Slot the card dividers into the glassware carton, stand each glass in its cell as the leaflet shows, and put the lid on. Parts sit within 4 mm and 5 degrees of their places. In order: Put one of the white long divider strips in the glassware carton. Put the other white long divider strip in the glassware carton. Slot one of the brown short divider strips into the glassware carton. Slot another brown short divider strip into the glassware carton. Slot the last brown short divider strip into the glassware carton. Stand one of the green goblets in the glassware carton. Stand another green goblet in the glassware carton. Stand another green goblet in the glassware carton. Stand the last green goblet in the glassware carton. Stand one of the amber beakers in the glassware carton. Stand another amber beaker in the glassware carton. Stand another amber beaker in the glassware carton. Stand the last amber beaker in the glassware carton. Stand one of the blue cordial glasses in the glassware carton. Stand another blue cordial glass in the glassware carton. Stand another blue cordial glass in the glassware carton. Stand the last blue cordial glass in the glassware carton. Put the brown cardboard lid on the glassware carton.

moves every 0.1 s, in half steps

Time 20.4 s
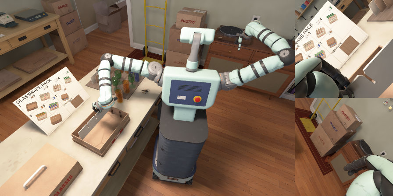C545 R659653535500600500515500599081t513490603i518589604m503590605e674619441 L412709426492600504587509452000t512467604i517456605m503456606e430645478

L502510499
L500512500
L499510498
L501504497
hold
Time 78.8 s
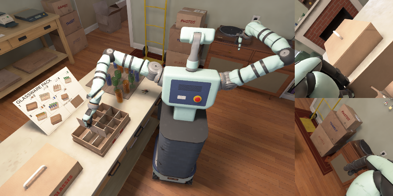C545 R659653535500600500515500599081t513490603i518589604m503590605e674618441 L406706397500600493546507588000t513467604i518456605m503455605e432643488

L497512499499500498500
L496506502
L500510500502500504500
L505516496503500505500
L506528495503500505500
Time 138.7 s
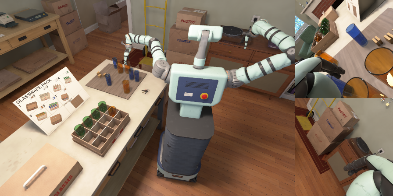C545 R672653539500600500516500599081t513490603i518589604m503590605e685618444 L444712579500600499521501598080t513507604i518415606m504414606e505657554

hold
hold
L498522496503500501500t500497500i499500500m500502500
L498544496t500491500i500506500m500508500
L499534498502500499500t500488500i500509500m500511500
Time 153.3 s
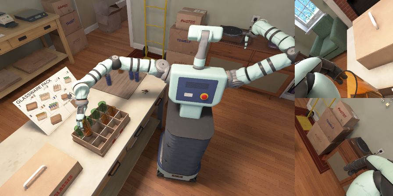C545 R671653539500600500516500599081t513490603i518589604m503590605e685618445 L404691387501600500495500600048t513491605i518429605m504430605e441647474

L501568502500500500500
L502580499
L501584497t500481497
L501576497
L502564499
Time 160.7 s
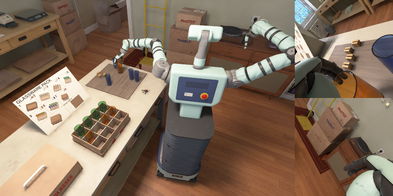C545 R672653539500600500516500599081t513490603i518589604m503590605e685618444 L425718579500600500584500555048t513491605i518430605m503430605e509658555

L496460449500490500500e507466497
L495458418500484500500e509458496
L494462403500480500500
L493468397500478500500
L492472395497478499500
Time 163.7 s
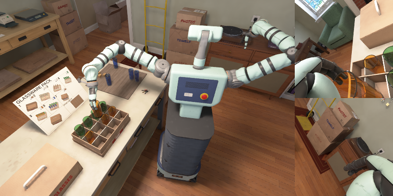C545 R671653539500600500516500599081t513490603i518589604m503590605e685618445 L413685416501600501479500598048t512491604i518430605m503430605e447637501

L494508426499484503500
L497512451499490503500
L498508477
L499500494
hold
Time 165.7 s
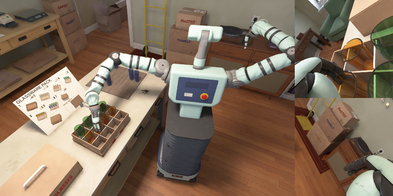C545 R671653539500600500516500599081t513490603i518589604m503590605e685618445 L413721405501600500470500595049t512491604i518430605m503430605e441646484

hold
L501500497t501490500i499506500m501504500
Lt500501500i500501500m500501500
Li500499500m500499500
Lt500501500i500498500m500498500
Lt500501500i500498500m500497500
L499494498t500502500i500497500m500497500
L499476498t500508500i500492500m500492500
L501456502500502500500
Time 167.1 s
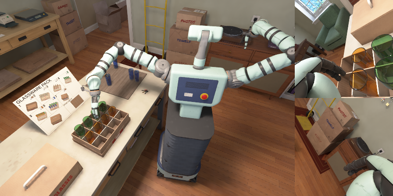C545 R672653539500600500516500599081t513490603i518589604m503590605e685618445 L412701421500600499486501599068t513501605i518420606m503420605e447637501

L500474604501528497500e552454577
L500476604502528499500m501500500e556464575
L499478605502528499500e558472572
L499478605502528499500e562474566
L500478606502530499500e567476561
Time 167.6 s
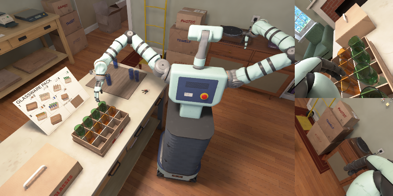C545 R671653539500600500516500599081t513490603i518589604m503590605e685618445 L412695450500600499514501599068t513501605i517420606m504420605e463628522

L501480606502530499500e569480556
L500482606502528499500e568486550
L500484606502528499500e566488542
L500486606502528499500e566490537
L500488606502528499500e562494533
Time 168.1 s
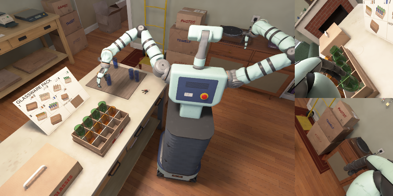C545 R672653539500600500516500599081t513490603i518589604m503590605e685618445 L412691480500600499540501592068t513501605i517420606m504420605e482624535

L500490606502530499500e558496528
L500492606502530499500e553498523
L500494606502528499500e550502521
L500496606502528499500e543504517
L498500607502528499500e536508516
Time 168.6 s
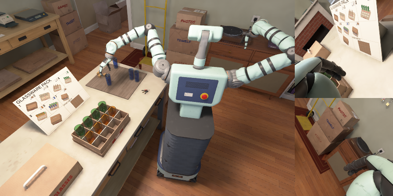C545 R672653539500600500516500599081t513490603i518589604m503590605e685618444 L412690510500600499564501577068t513501605i517420606m504420605e496624542

L498502607502528499500e531510514
L499504605502528499500e527514514
L499508605503530501500e521514512
L499510605503530501500e513512509
L499512605502528499500e508520512
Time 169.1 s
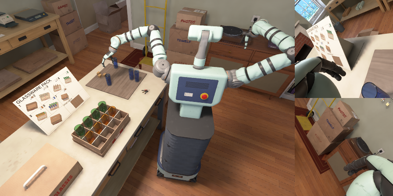C545 R672653539500600500516500599081t513490603i518589604m503590605e685618444 L412693541500600499582501557068t513501605i517420606m504420605e503628545

L499514605502528499500e502524513
L499518605503530501500e501524511
L499520605503530501500e490528511
L499520605503528501500
L498522603503528501500
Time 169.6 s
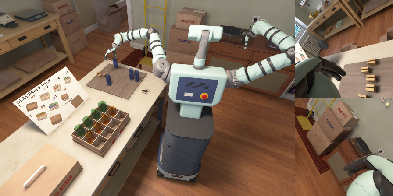C545 R672653539500600500516500599081t513490603i518589604m503590605e685618444 L412699570500600499595501532068t513501605i517420606m504420605e502636549

L497526601502528499500
L497528601502528499500
L497534597503528501500e469570510
L497540588504528500500
L497542559504520500500
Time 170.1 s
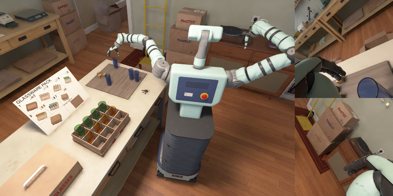C545 R672653540500600500516500599081t513490603i518589604m503590605e685618444 L412709597500600499600500507068t513501605i517420606m504420605e494653551

L496538529503510501500e480552500
L497520508
hold
L500496496
hold
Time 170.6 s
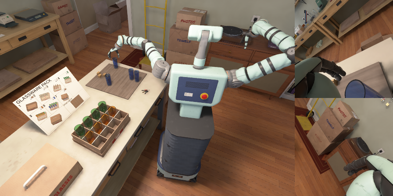C545 R672653539500600500516500599081t513490603i518589604m503590605e685618444 L412713599500600500600500505068t513501605i517420606m504420605e491659551

L499500498t500498500i500502500m500503500
L499518498502500499500t500492500i500508500m500508500
L499534498t500489500i500511500m500512500
L499528498t500489500i500511500m500512500
L499516498t500489500i500511500m500512500
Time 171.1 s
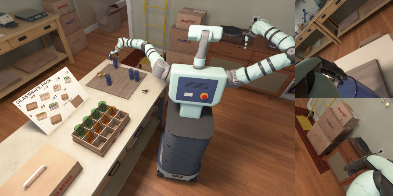C545 R671653539500600500516500599081t513490603i518589604m503590605e685618444 L412720600500600500600500505046t513491605i517432606m504433605e491663551

Lt500490500i500511500m500512500
Lt500490500i500512500m500511500
Lt500498499i500502499m500500499e500510500
Lt500489498i500505498m500500498
Lt501481496i500508497m500502498
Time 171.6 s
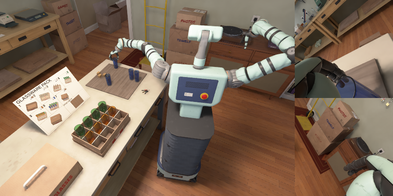C545 R672653539500600500516500599081t513490603i518589604m503590605e685618444 L412720600500600500600500505038t513488605i518437605m504438605e491664551

Lt501480497i500510498m500504499
Lt502480496i500514497m500508498
hold
hold
L502494495
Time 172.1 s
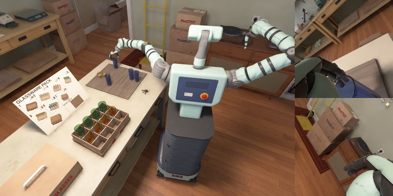C545 R672653539500600500516500599081t513490603i518589604m503590605e685618444 L411720600500600500600500505036t513486604i518437605m504437605e491664551

hold
hold
hold
L503480488500498500500
L505464473500492500500
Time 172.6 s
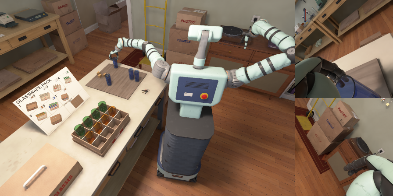C545 R671653539500600500516500599081t513490603i518589604m503590605e685618444 L412718598500600500600500506036t513486604i518437605m504437605e492663552

L513460443500484500500
L519464414500476500500
L523470398500470500500e554460507
L523476394500466500500
L521478390497466499500
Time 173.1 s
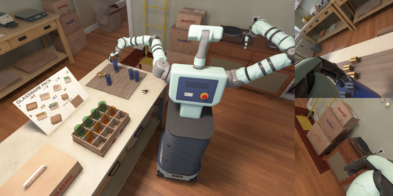C545 R672653539500600500516500599081t513490603i518589604m503590605e685618444 L417710574500600502595500531036t513486604i518437605m504438605e506652554

L521478390497466499500
L522478392497466499500e530476497
L522478392497468499500e522476496
L521478390497466499500e518482496
L521478390497466499500e512486497
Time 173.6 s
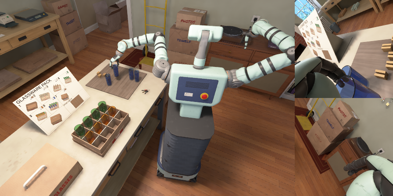C545 R672653539500600500516500599081t513490603i518589604m503590605e685618444 L423705544499600501581500559036t513486604i518437605m504438605e514645553

L522478392497466499500e507488497
L522480392497466499500e501490497
L522480392497466499500e494488496
L521480390497466499500
L519478391499466498500
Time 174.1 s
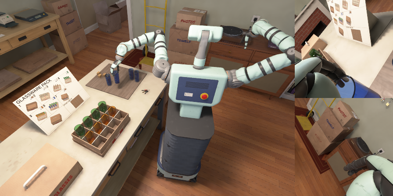C545 R672653539500600500516500599081t513490603i518589604m503590605e685618444 L429700515500600501558500581036t513486604i518437605m504438605e514640552

L519478391499466498500
L522478392498468501500e470486492
L522480392498468501500
L521480390499466498500
L519478391497466499500
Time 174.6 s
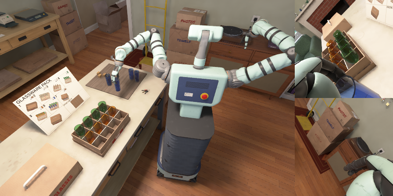C545 R672653539500600500516500599081t513490603i518589604m503590605e685618444 L435695486500600501530499595036t513486604i518437605m504438605e503636549

L520478393497466499500e441490484
L522480392498466501500
L521480390498466501500
L521478390497466499500
L519478391497468499500
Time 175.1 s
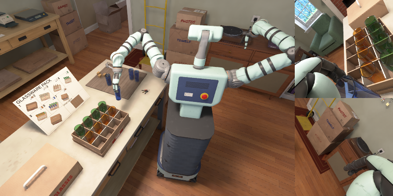C545 R672653539500600500516500599081t513490603i518589604m503590605e685618444 L441689457500600501499499600036t513486604i518437605m504438605e484633541

L519478391498468501500e419494446
L520480393498468501500e422494438
L521484399499468498500e424502434
L517494419497474499500
L511506444498484501500
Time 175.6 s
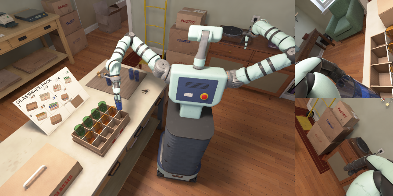C545 R672653539500600500516500599081t513490603i518589604m503590605e685618445 L446687433500600501474499596036t513486604i518437605m504438605e463632525

L506506471498492501500
hold
hold
hold
hold
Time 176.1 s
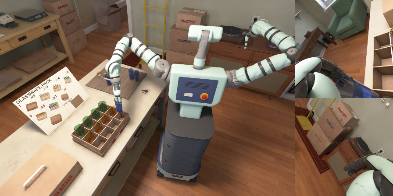C545 R672653539500600500516500599081t513490603i518589604m503590605e685618445 L446688430500600500470500595036t513486604i518437605m504438605e460633522

hold
L499498498
L497500499
hold
hold
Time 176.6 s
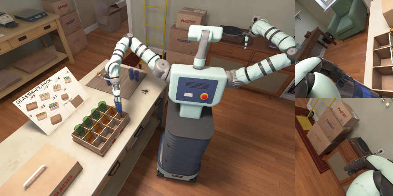C545 R672653539500600500516500599081t513490603i518589604m503590605e685618445 L446688430500600500470500595036t513486604i518437605m504438605e460633522

hold
L501510497
L499528498501498497500
L499550498t503481496i498514497
L499570498
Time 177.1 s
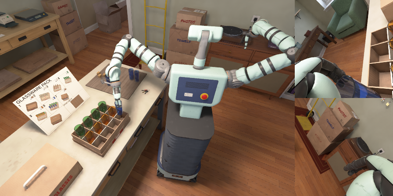C545 R672653539500600500516500599081t513490603i518589604m503590605e685618445 L446697430501600500469500595036t514486605i517437605m504438605e459634521

L501580497
L501582497
L502576499
L502564499t500480496
L502546499e487500477
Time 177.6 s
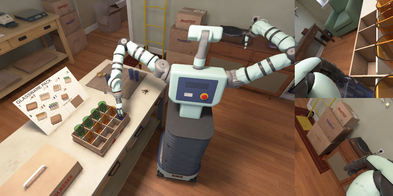C545 R671653539500600500516500599081t513490603i518589604m503590605e685618445 L446718430501600500469500595036t515486605i516437605m503438605e453638515

L499528498e491498486
L499514498
L501506497t499480496i501513498
hold
hold
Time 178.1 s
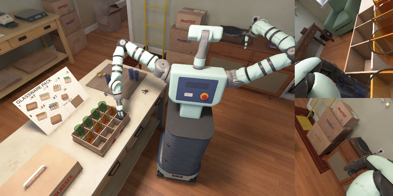C545 R672653539500600500516500599081t513490603i518589604m503590605e685618445 L446722430501600500469500595036t514486605i517437605m504438605e452638513

hold
L499498498t500490499i500507499m500504500
L499500498t501500500i499500500m500501500
Lt501501500i500499500m500499500
Lt501501500i500498500m500498500
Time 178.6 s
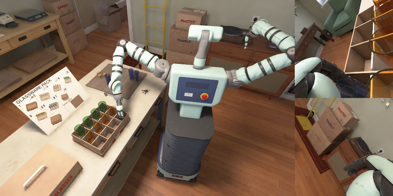C545 R672653539500600500516500599081t513490603i518589604m503590605e685618445 L446722430501600500469500595040t514489605i517436606m504437605e452638513

L499498498t500501500i500498500m500498500
L499494498t500502500i500497500m500497500
L502478499t500507500i500492500m500491500
L501462502t499512500i500487500m500486500
L493442514t499511500i500488500m500487500
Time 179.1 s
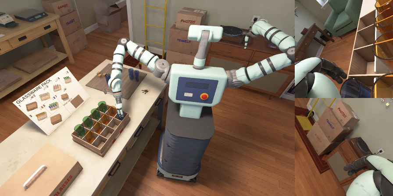C545 R671653539500600500516500599081t513490603i518589604m503590605e685618445 L445716431501600500469500595059t513497605i517425606m503426605e453637515

L488426530
L481430553
L473440573
L470446581i501500500e560496560
L467452584e557496550
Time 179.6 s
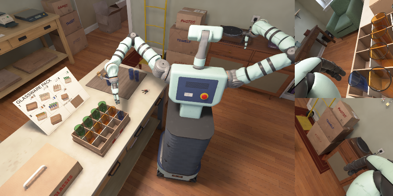C545 R672653539500600500516500599081t513490603i518589604m503590605e685618445 L439699449500600500469501595069t513502605i518420606m503420605e467636531

L465458585e553496541
L466464587
L465470590
L464476592
L462484593503500501500
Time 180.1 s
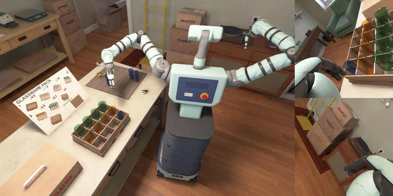C545 R672653539500600500516500599081t513490603i518589604m503590605e685618445 L429691474501600499469501595069t513502605i518420606m503420605e480637541

L462492593e526496512
L463498595e516494506
L463504595e509500505
L462512593e501504502
L462520593e491510500
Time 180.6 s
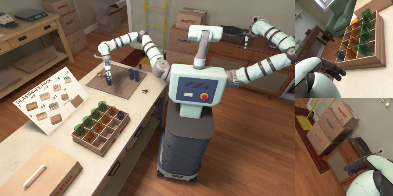C545 R672653539500600500516500599081t513490603i518589604m503590605e685618444 L419692500500600499469501595069t513502605i518420606m503420605e483637543

L464528592e488514499
L465532590e480518496
L466538587e471526494
L467544584e467530491
Re499502503 L469550579e464538488
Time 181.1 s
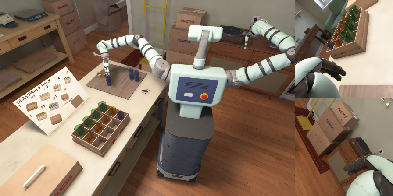C545 R672653539500600500516500599081t513490603i518589604m503590605e685618444 L410703525500600499469501595069t513502605i518420606m503420605e476644542

L473554570e466550489
L482548546e476556496
L490538525e488546499
L496522511
hold
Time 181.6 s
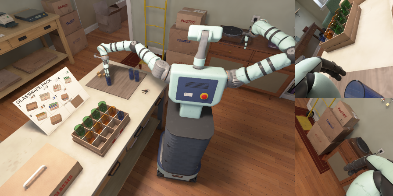C545 R671653539500600500516500599081t513490603i518589604m503590605e685618444 L406714534500600500469500595069t513502605i518420606m503420605e470656540

L501496497
hold
hold
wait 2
L502496499
hold
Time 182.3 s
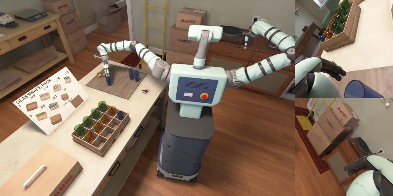C545 R671653539500600500516500599081t513490603i518589604m503590605e685618444 L406713534500600500469500595069t513502605i518420606m503420605e470655540

hold
hold
L501518497t500496500i500504500m500505500
L501536497500502500500t500490500i500510500m500511500e503542507
L501530497t500489500i500511500m500512500e508538507
L501516497t500490500i500510500m500512500e501516502
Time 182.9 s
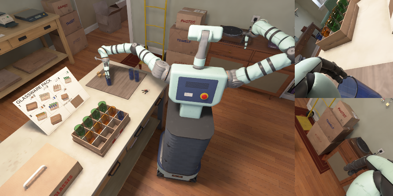C545 R671653539500600500516500599081t513490603i518589604m503590605e685618444 L406719534500600500470500595053t513494605i518429606m504429605e471661541

Lt500490500i500511500m500512500
Lt500490500i500512500m500512500
Lt500490500i500512500m500505500
Lt500497499i499502499m500500499
Lt501489498i499505498m500501498
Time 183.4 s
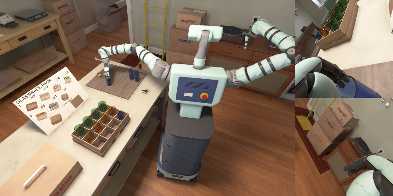C545 R672653539500600500516500599081t513490603i518589604m503590605e685618444 L406720534500600500470500595038t513489605i518438606m503439606e470662541

Lt501481496i499510497m500504498
L501494497t501481496m500506498
L503478492t501480496i500514497m500508498
L504460480i499515497m501509498
L505448454500502500500
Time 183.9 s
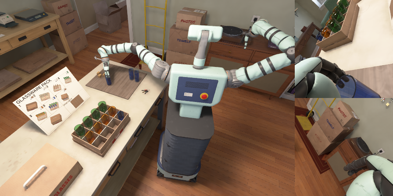C545 R671653539500600500516500599081t513490603i518589604m503590605e685618444 L406717533500600500470500595036t513486604i518437605m503439605e472659542

L507444426500504500500
L510448409500504500500e523480511
L510454400498506501500e517484508
L510456396498506501500
L510456396498504501500
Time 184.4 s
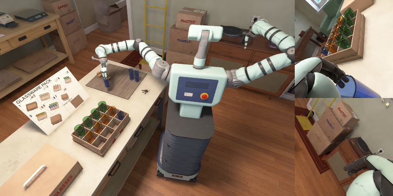C545 R672653539500600500516500599081t513490603i518589604m503590605e685618444 L408704511500600501474499597036t513487605i518438606m504439605e476654544

L510456396497504499500
L508456396499506498500
L508458396e476490483
L511458397498504501500e473490480
L511458397498506501500e472492478
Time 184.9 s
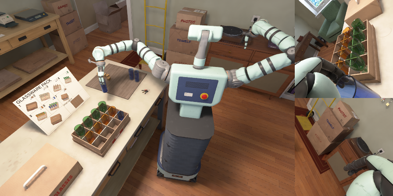C545 R671653539500600500516500599081t513490603i518589604m503590605e685618444 L411692480500600501479499598036t513487605i518438606m504439605e471652540

L510458396498506501500
L509466394498504501500
L509476392497504499500
L509486392497506499500
L510494391498506501500
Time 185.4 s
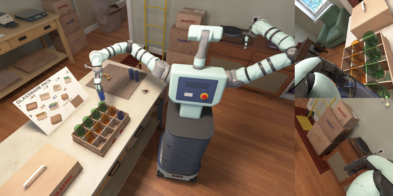C545 R671653539500600500516500599081t513490603i518589604m503590605e685618444 L413685451501600501484500599036t513487605i518438606m504439605e459650529

L510496391501504502500
L509496389500504500500
L509498389498506501500
L509498389499506503500
L509498389499506503500
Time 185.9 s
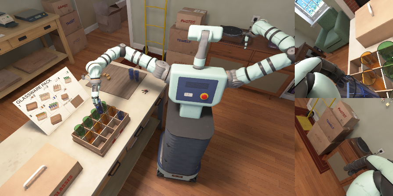C545 R671653539500600500516500599081t513490603i518589604m503590605e685618445 L416685421500600501489499599036t513487605i518438606m504439605e447646509

L509498389498506501500
L510498391498504501500
L510498391499504503500
L509500392499506503500
L507504397498506501500
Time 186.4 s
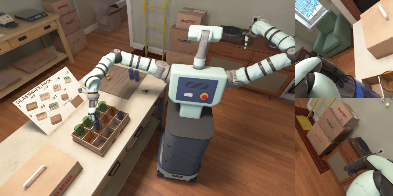C545 R671653539500600500516500599081t513490603i518589604m503590605e685618445 L419685391501600501493499600036t513487605i518438606m504439605e442643483

L506512420
L504516447499502503500
L500510476499502503500
L499502494
hold
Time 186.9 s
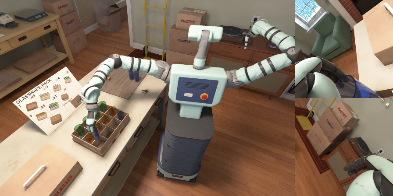C545 R671653539500600500516500599081t513490603i518589604m503590605e685618445 L420688378500600501496500600036t513487605i518438606m504439605e443642471

hold
hold
hold
L501512502t500480496i500514497m500507498
L502528504499500503500
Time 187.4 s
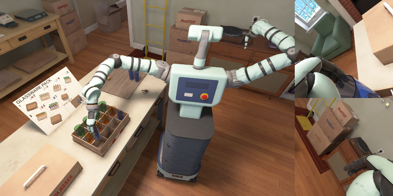C545 R672653539500600500516500599081t513490603i518589604m503590605e685618445 L420690379500600500496500600036t513487605i518438606m503439605e443643472

L502550504
L501570502
L501580497
L501584497
L500578500
